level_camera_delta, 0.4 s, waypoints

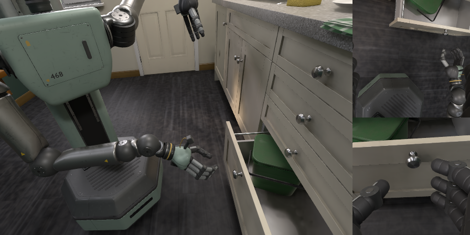R 68 523 439, 88 47 -1, -1 -1 -100, 50, tips 0 -36 145, 23 32 146, 0 32 146, -23 32 146. L 78 147 797, 33 90 -29, 1 -30 -95, 126, tips 0 76 145, 23 -74 147, 0 -74 147, -23 -74 147. Camera 810, -6 57 82, 99 10 0

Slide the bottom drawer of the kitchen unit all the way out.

R536537509502503504499t500502500i500501500m500501500r500501500 L500500500
